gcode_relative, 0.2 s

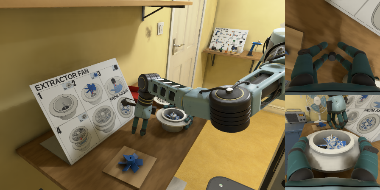R 404 224 43, 38 92 -11, 92 -39 1, 112, tips 20 -68 130, 19 70 129, -19 70 130, -19 -70 129. L 502 385 34, 16 5 -99, 42 -91 2, 23, tips 19 20 131, 19 -20 131, -19 -18 132, -19 15 130. Base. Camera 162 936 520, 45 -77 -45, -85 -52 2

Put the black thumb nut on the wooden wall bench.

T2 G91 G1 X0.1 Y0.4 Z-6.7 A0.3 B-0.1 C-1.6 S23.3
